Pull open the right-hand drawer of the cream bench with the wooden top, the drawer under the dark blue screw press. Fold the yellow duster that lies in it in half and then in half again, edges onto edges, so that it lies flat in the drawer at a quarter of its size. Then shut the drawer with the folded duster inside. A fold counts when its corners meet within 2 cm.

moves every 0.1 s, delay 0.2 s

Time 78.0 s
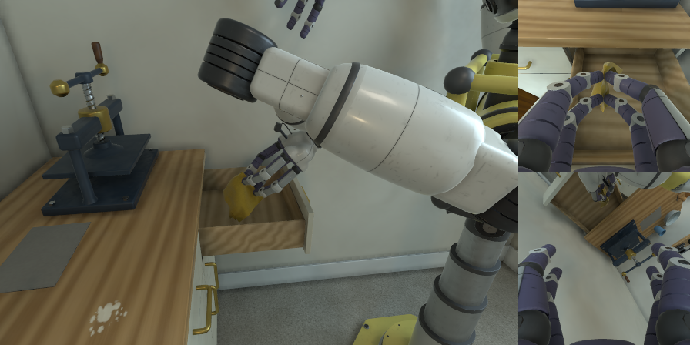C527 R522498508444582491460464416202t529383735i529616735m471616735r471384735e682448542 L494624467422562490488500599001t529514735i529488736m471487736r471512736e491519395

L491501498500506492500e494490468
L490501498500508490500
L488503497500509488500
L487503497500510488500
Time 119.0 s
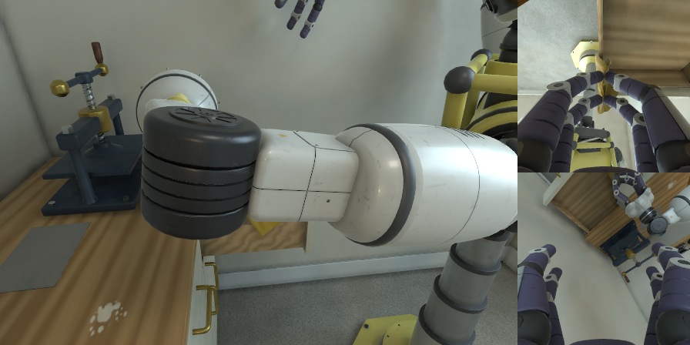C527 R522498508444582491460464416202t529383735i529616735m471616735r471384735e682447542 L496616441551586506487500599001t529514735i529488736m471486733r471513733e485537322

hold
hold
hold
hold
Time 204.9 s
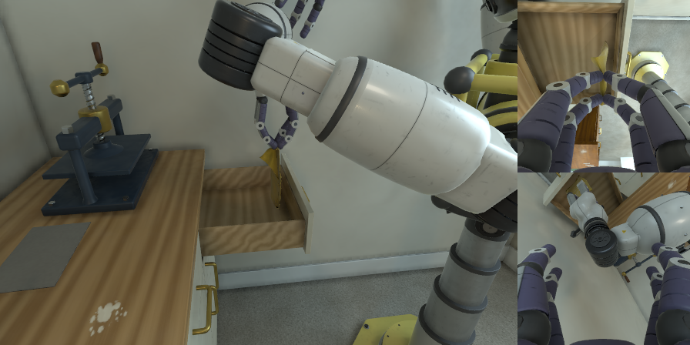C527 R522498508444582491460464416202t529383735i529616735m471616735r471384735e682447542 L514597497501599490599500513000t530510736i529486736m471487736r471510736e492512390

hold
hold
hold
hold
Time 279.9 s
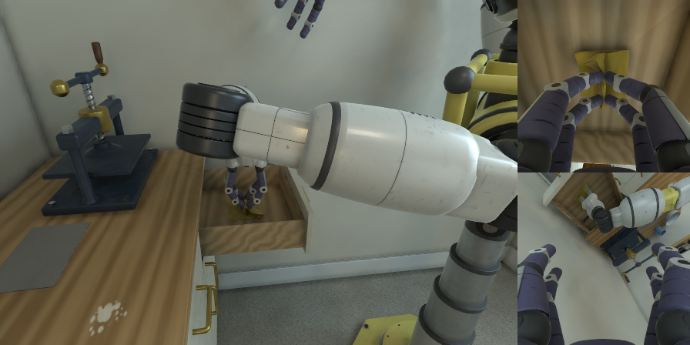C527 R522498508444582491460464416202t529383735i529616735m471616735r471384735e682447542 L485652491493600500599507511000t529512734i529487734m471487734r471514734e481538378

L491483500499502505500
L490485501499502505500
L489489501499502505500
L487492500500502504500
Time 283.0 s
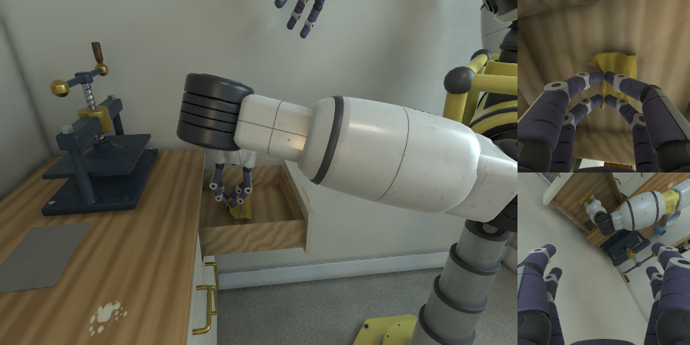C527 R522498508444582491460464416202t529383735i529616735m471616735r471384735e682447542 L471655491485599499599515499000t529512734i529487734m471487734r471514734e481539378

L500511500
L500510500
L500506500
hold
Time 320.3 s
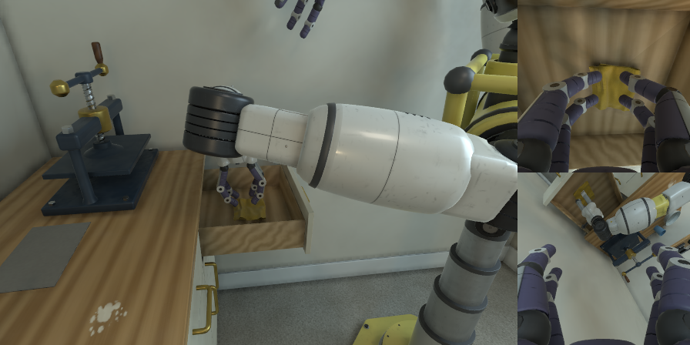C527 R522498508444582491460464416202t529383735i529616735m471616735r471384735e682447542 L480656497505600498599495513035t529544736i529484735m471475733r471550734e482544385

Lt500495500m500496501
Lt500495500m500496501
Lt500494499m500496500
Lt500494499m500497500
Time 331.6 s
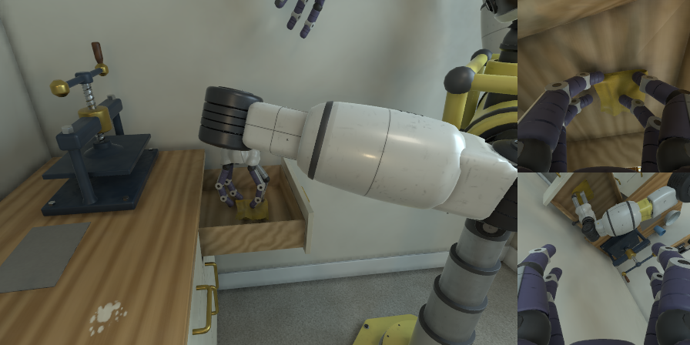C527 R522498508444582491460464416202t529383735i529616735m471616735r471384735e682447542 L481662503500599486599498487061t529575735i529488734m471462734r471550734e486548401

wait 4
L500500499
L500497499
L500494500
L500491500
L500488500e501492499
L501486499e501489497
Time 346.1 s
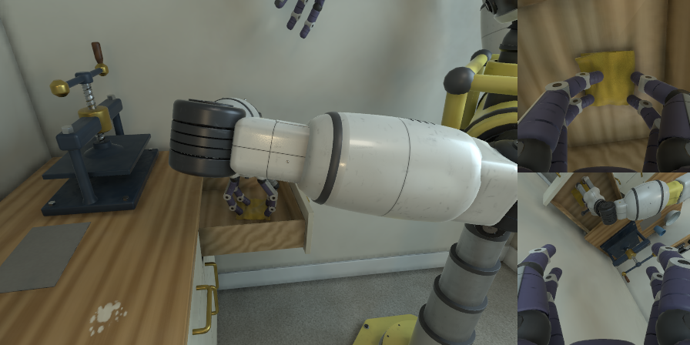C527 R522498508444582491460464416202t529383735i529616735m471616735r471384735e682448542 L489659490499599511600502492058t529570735i529487735m471465734r471570734e479545368

L504489506498500500500
L506493510496499500500e504490521
L508497511495498500500
L509500512495498500500
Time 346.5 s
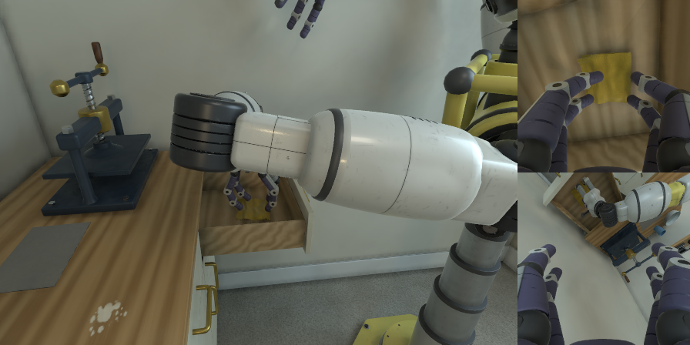C527 R521498508444582491460464416202t529383735i529616735m471616735r471384735e682448542 L491655492500600507600501493058t529570735i529487735m471464735r471570734e480542371

L509501512496499500500
L507501511496499500500
L506500509497499500500
L504500505
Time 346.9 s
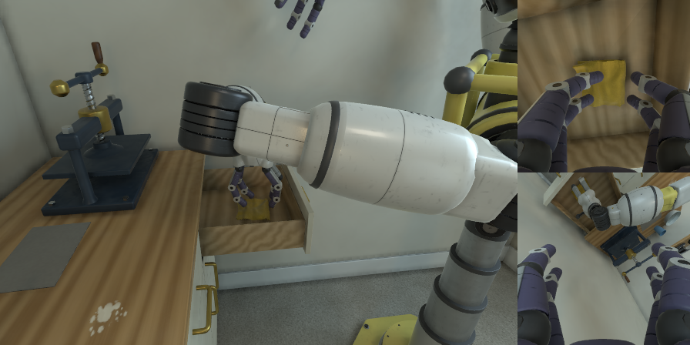C527 R521498508444582491460464416202t529383735i529616735m471616735r471384735e682447542 L494656497500600501600500495058t529570735i529487735m471464735r471570734e482541382

L501500502
L500500500500500500500
hold
Lt500507499m500503500
hold
Lt500507499
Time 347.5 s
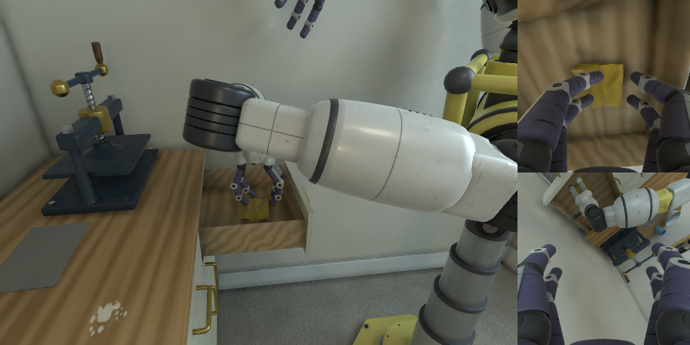C527 R522498508444582491460464416202t529383735i529616735m471616735r471384735e682447542 L495656498500600500600500495058t529570735i529487735m471464735r471570734e482541385

Lt500507499m500503500
hold
Lt500504500
Lt500502500
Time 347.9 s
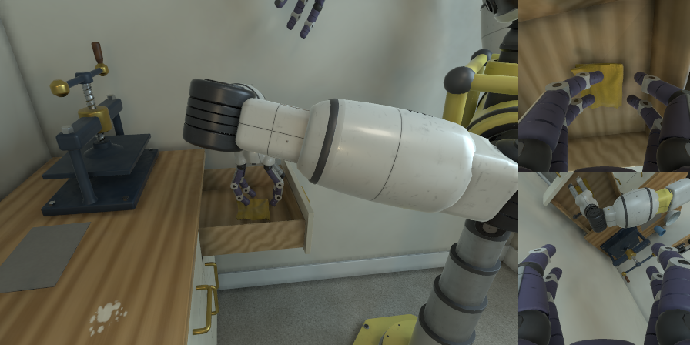C527 R522498508444582491460464416202t529383735i529616735m471616735r471384735e682447542 L495656498500600500600500495068t529581733i529487735m471468734r471570734e482541384

Lt500502500
Lt500502500
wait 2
L497500501499499500500t500501500
L494500501498498500500
L491501501497497500500
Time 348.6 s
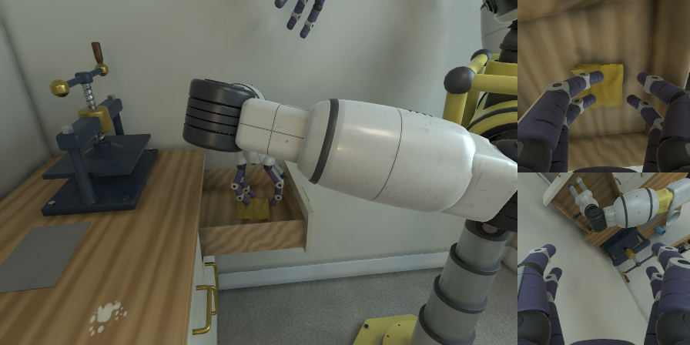C527 R522498508444582491460464416202t529383735i529616735m471616735r471384735e682447542 L495656498500600500600500496072t529584733i529487735m471469734r471570734e482541385

L490501501496496500500
L490501501496496499500t500501500
L489500502496497500500
L489501502496497500500
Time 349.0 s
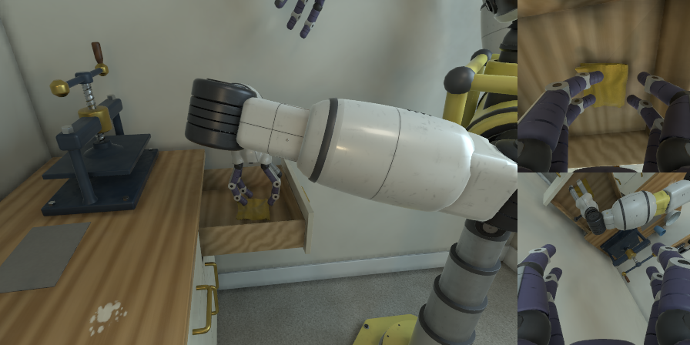C527 R522498508444582491460464416202t529383735i529616735m471616735r471384735e682447542 L491656498501600495600499501072t529585733i529487735m471469734r471570734e483542389

L490501502496497500500
L489501501496496500500t500501501
L489500501497496501500
L490500501497497501500
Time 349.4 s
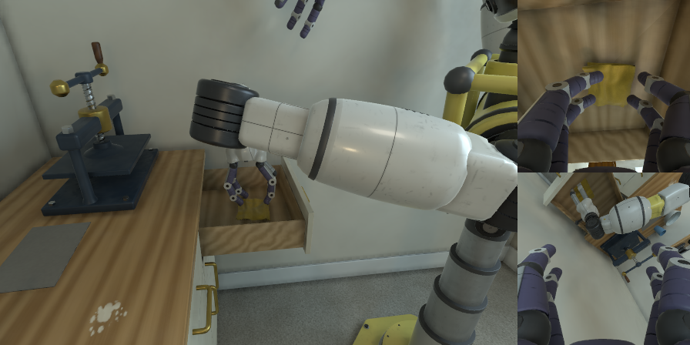C527 R522498508444582491460464416202t529383735i529616735m471616735r471384735e682447542 L486656498503599489600498506073t529586733i529487735m471469734r471570734e484543393

L490500502496497501500t500502500
L491501502497497500500t500503500
L493501501497498500500
L496501500t500502500
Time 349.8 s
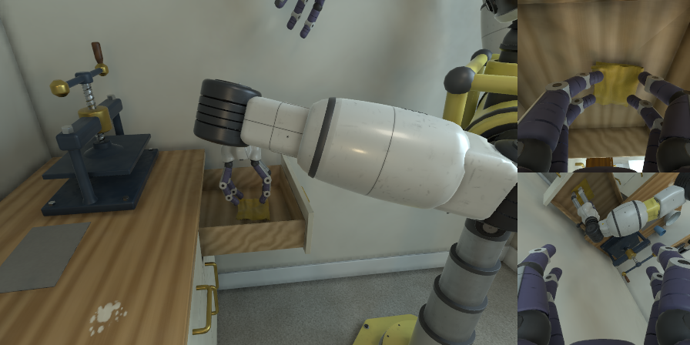C527 R522498508444582491460464416202t529383735i529616735m471616735r471384735e682447542 L482656498504599485599498510075t529587734i529487735m471469734r471570734e485544398

Lt500502500
hold
Lt500502500
hold
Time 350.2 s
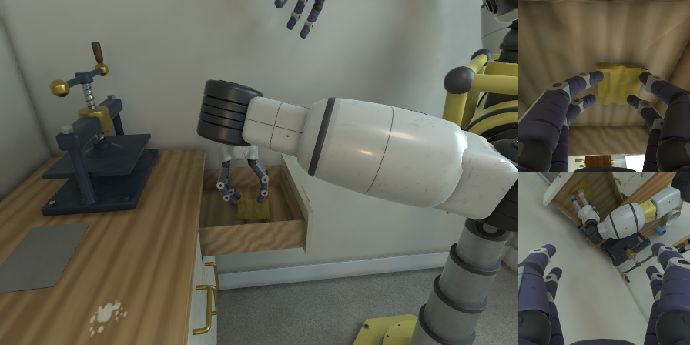C527 R522498508444582491460464416202t529383735i529616735m471616735r471384735e682447542 L481656498504598483599498511078t529590734i529487735m471469734r471570734e486544399

L499502500t500502500
L499504501
L499506501500501500500
L500505501t500502500
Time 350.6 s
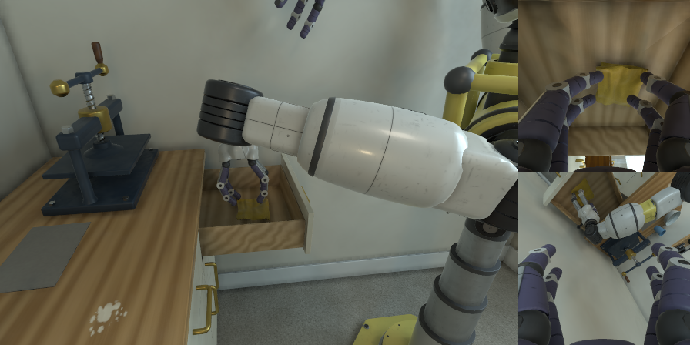C527 R522498508444582491460464416202t529383735i529616735m471616735r471384735e682447542 L481657499504598483599498511080t529592734i529487735m471469734r471570734e486545399

L500503501
L500501501500501501500
L499501501t500501500
L500501501500501500500t500501500
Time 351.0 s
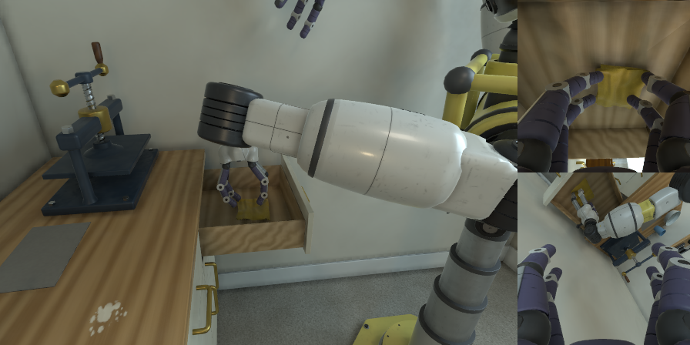C527 R522498508444582491460464416202t529383735i529616735m471616735r471384735e682447542 L481659499503598482600499510081t529594734i529487735m471469734r471570734e486545400

Lt500501500
Lt500501500
Lt500501500
L500500501500501500500t500501500e501497501
Lt500501500e501497501
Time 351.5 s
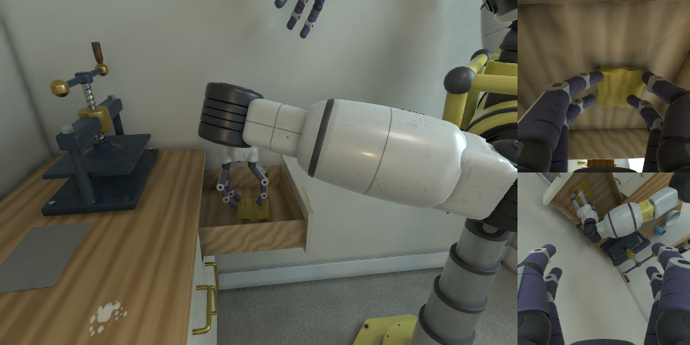C527 R522498508444582491460464416202t529383735i529616735m471616735r471384735e682447542 L481659499503598482600498509082t529595734i529487735m471469734r471570734e486546400

L499500501t500501500
Lt500501500
L500501501500501500500t500501500
Lt500501500
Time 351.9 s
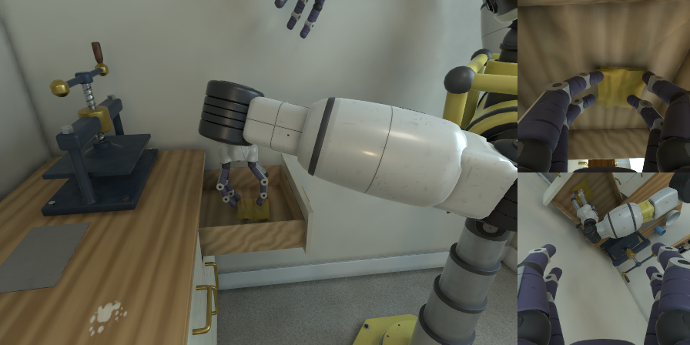C527 R521498508444582491460464416202t529383735i529616735m471616735r471384735e682447542 L480659499503598482600498508084t529596734i529487735m471469734r471570734e486545401

Lt500501500
L500501500500501501500t500501500
Lt500501500
Lt500501500
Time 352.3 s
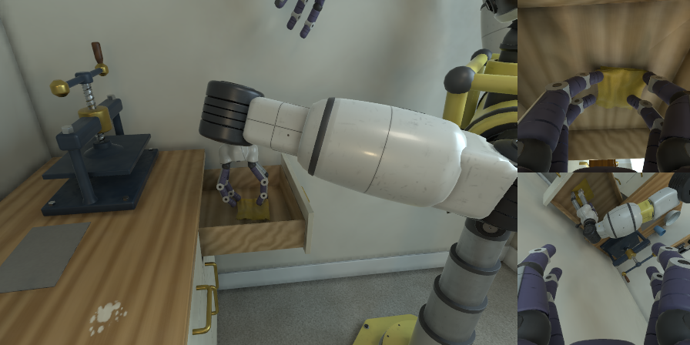C527 R521498508444582491460464416202t529383735i529616735m471616735r471384735e682447542 L480660500502598482600499507085t529597734i529487735m471469734r471570734e486545401

L499500501t500501500
Lt500501500
L500501501500501500500t500501500
Lt500501500
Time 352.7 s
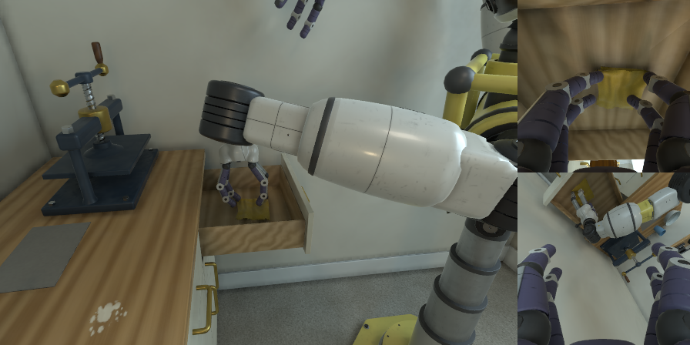C527 R522498508444582491460464416202t529383735i529616735m471616735r471384735e682447542 L480660500502598482600499507086t529598735i529487735m471469734r471570734e486545401

Lt500501500
Lt500501500
L499500500501501500500t500501500
L499501501t500501500
Lt500501500
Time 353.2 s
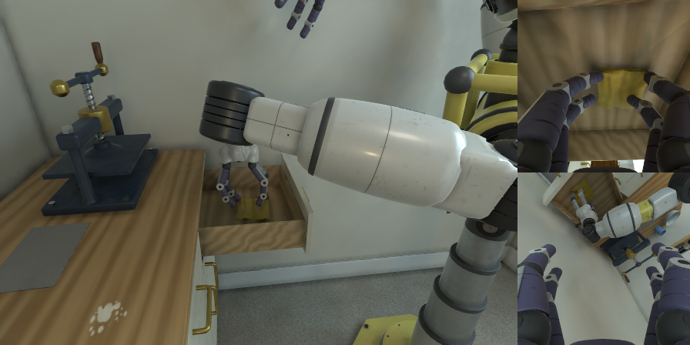C527 R522498508444582491460464416202t529383735i529616735m471616735r471384735e682447542 L480660500502598482600499506087t529599735i529487735m471469734r471570734e486545401

Lt500501500
Lt500501500
L500501500500501500500t500501500
Lt500501500
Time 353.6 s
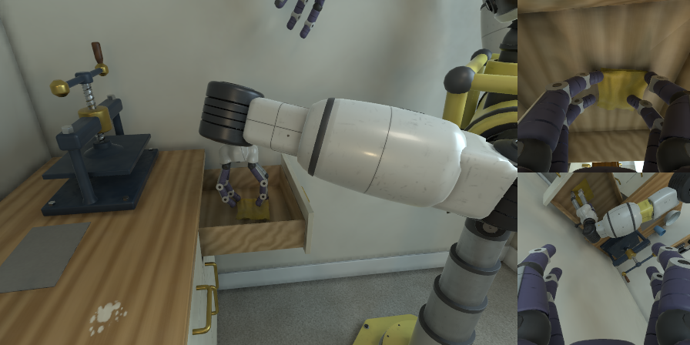C527 R522498508444582491460464416202t529383735i529616735m471616735r471384735e682447542 L480660500502599483600499505088t529600734i529487735m471469734r471570734e486545401

L500502501t500501500
Lt500501500
L500501501500501500500t500501500
Lt500501500
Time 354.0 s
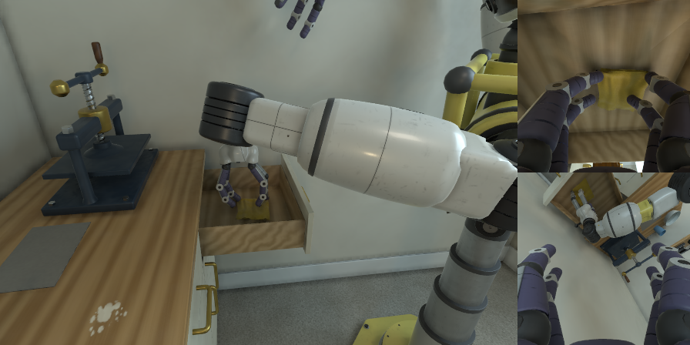C527 R522498508444582491460464416202t529383735i529616735m471616735r471384735e682447542 L480661501502599483600499504089t529602734i529487735m471469734r471570734e486546402

Lt500501500
L500501500t500501500
L500501500500501500500t500501500
L500501501t500501500
L500501501t500501500
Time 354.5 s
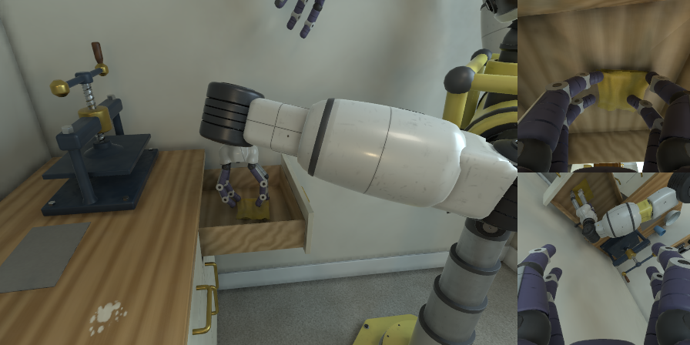C527 R522498508444582491460464416202t529383735i529616735m471616735r471384735e682447542 L480661501501599483600499503091t529603734i529487735m471469734r471570734e486546402

Lt500501500
L500502500t500502500
L500502500500501500500
hold
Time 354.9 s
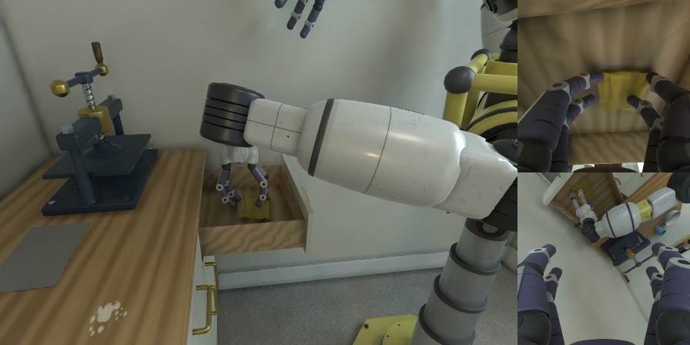C527 R522498508444582491460464416202t529383735i529616735m471616735r471384735e682447542 L480661501501599483600499502092t529604734i529487735m471469734r471570734e486546402

Lt500502500
L500502501
L500502501499501500500t500502500
Lt500502500
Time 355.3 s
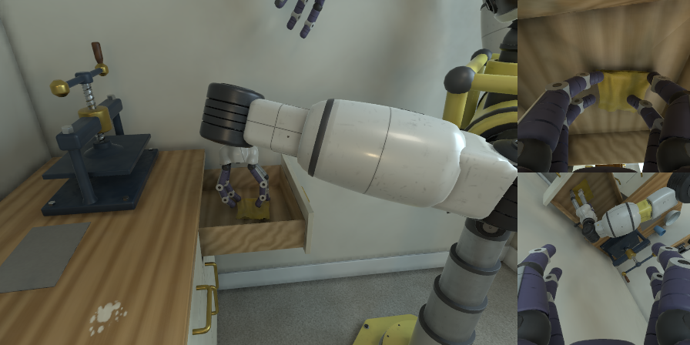C527 R522498508444582491460464416202t529383735i529616735m471616735r471384735e682447542 L480661501501599483600499501094t529607734i529488734m471469734r471570734e486546402

Lt500502500
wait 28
L500500500
L500498500
L500496500
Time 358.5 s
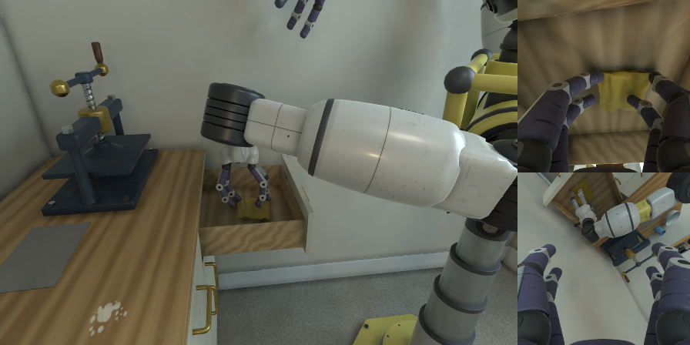C527 R522498508444582491460464416202t529383735i529616735m471616735r471384735e682447542 L480661501501598483600499500096t529610734i529488734m471469734r471570734e487546403

L500494500
L500490500
L500486500
L501485499501499500500
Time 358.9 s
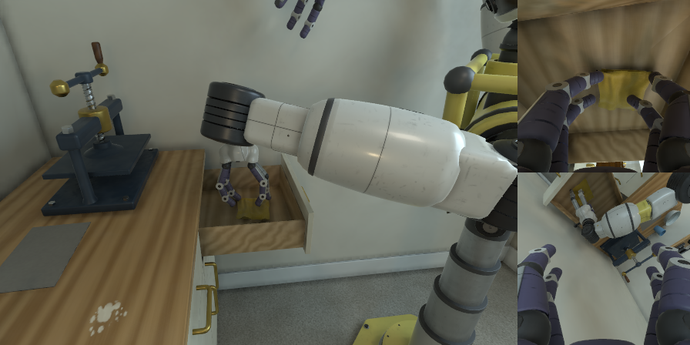C527 R521498508444582491460464416202t529383735i529616735m471616735r471384735e682447542 L480659501501598482600499500097t529610734i529487735m471469734r471570734e487545403

L503485497502499501500
L505485495503499503500
L508484494504499504500e498481484
L508483493504498504500e498482483
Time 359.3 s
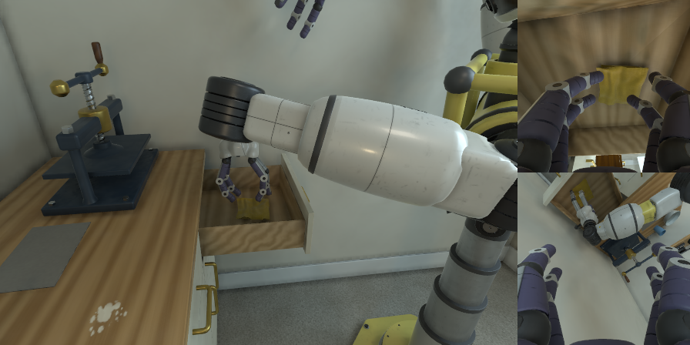C527 R521498508444582491460463416202t529383735i529616735m471616735r471384735e682447542 L481653501500599485600501501097t529610734i529487735m471469734r471570734e486541398

L509482493504498503500e498483481
L509483493504498503500e498486482
L508484493504498503500
L509484493504498503500
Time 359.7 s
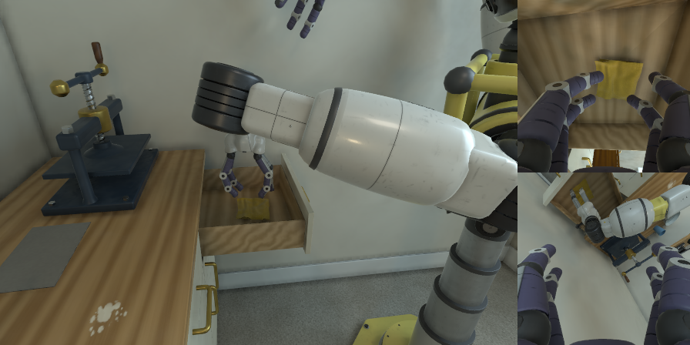C527 R521498508444582491460463416202t529383735i529616735m471616735r471384735e682448542 L484646498493599491600507504097t529610734i529487735m471469734r471570734e485533391

L508484494504498503500
L507487495504498503500
L505491496
L502495498501499500500
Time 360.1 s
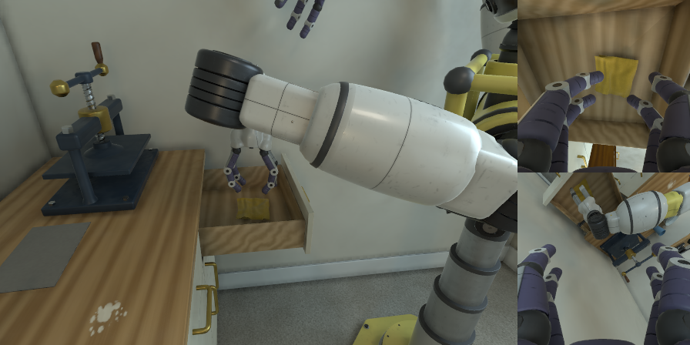C527 R522498508444582491460463416202t529383735i529616735m471616735r471384735e682448542 L488639496487599497599513508097t529610734i529487735m471469734r471570734e485528384

hold
hold
L501495499499500502500t500477500i500504500m500505500r500495500
L502488499499500505500
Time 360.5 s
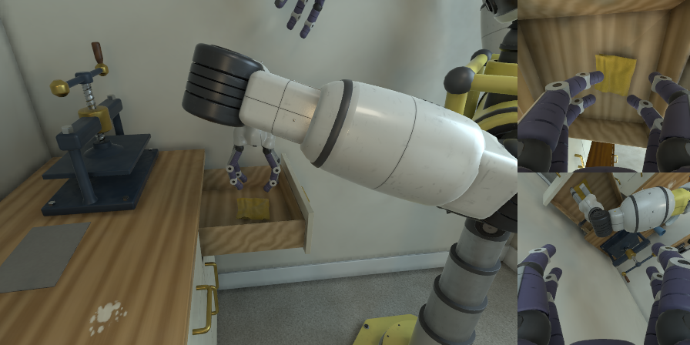C527 R522498508444582491460464416202t529383735i529616735m471616735r471384735e682448542 L488637495486599499599514509097t529610734i529487735m471469734r471570734e485527382

L504480499499499507500t500479500m500505500r500495500
L505476498499499508500t500486500m500505500r500495500
L506475498499498509500t500488500m500505500r500495500e511475508
L510475498499498509500t500490500m500505500r500495500
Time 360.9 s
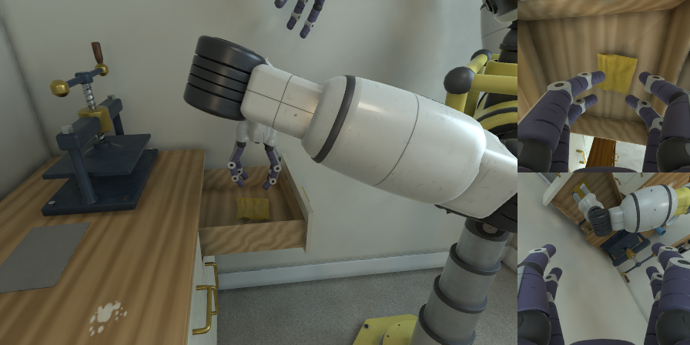C527 R522498508444582491460464416202t529383735i529616735m471616735r471384735e682448542 L489630495477597498597523510066t529583735i529491735m471474734r471564734e487521383

L517473499498499509500t500494500m500505500r500495500
L524473499498500508500t500495500m500505500r500495500
L531473499498499506500t500495500m500505500r500495500
L536476499499499504500t500495500m500505500r500495500
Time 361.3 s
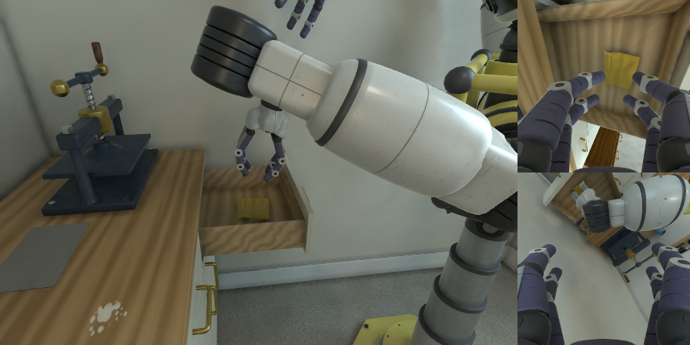C527 R521498508444582491460464416202t529383735i529616735m471616735r471384735e682447542 L495619494465593497593535511055t529572735i529491735m471481735r471558734e492511387

L538478500498500504500t500495500m500505500r500495500e518477517
L540480500498500504500t500495500m500505500r500495500e520477520
L542484501498500504500t500495500m500505500r500495500e520480523
L544490501498500504500t500495500m500505500r500495500e521483527
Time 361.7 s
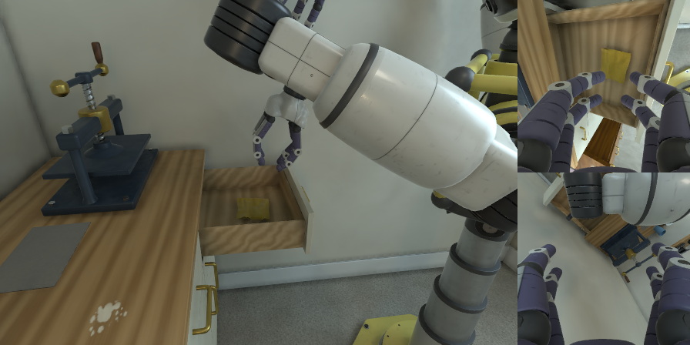C527 R521498508444582491460464416202t529383735i529616735m471616735r471384735e682448542 L508610494459591496590542512050t529566735i529491735m471486735r471553735e500501394

L544498501498500505500t500495500r500495500e524485532
L545503501499500506500t500495500r500495500
L545508501498500506500t500495500r500495500
L545512502498499507500t500495500r500495500
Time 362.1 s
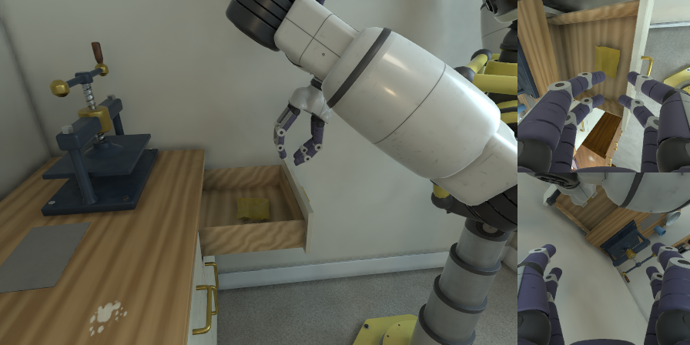C527 R521498508444582491460464416202t529383735i529616735m471616735r471384735e682447542 L529607495450587495586550511043t529559735i529491735m471491735r471547735e509494406

L543516503498499507500t500495500r500495500
L542519502499500507500t500495500r500495500
L538524502499501507500t500495500r500495500
L534529502499501507500t500495500r500495500e536508545
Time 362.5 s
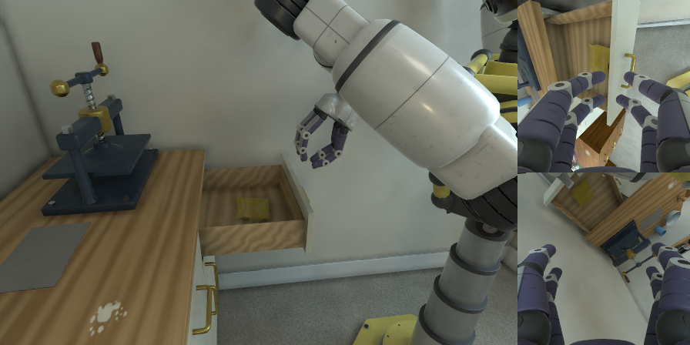C527 R522498508444582491460464416202t529383735i529616735m471616735r471384735e682447542 L545611495442581492580559511037t529554735i529491735m471491735r471541735e523493426

L527535502499500507500t500495500r500495500e535514544
L523540502499500507500t500495500r500495500e534520543
L517541502499500506500t500495500r500495500
L513542501499501505500t500495500r500495500e516536534
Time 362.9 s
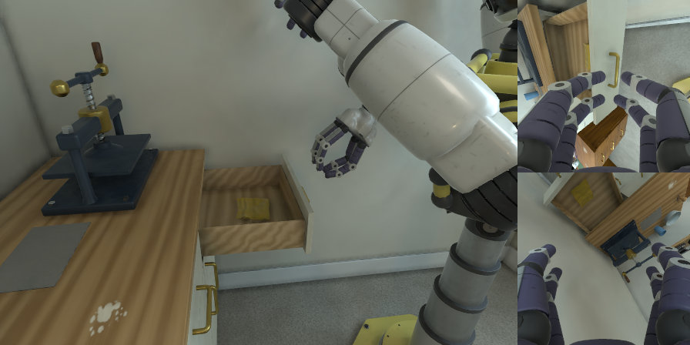C527 R522498508444582491460464416202t529383735i529616735m471616735r471384735e682447542 L557624496432573491572568510031t529548735i529491735m471491735r471535734e539498446

L505538500500501504500t500495500r500495500e498543524
L497536499500501502500t500495500r500495500e486545515
L489532499t500495500r500495500e483534506
L486529499t500495500r500495500
